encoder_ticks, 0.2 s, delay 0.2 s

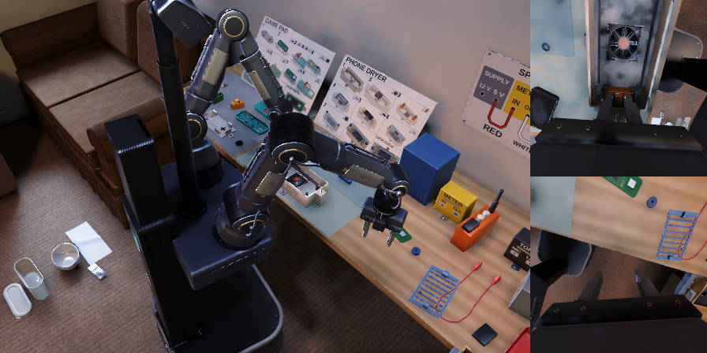R joints 12 10 -17 106 -18 56 -52, 363 -411 961, 0 0 -100, 55 -84 0, 59. L joints -14 36 5 125 -44 33 -20, 350 106 837, 1 0 -100, -98 -20 -1, 21. Torso joints 499. Base. Camera -296 -962 2010, 34 62 -71, 88 -48 0
2180,2159,1858,3256,1844,2685,1454,59,1891,2463,2103,3467,1550,2420,1815,21,499,0,0,2048

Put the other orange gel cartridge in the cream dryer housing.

2180,2159,1858,3256,1844,2685,1454,59,1897,2442,2117,3466,1567,2442,1799,21,499,0,0,2048
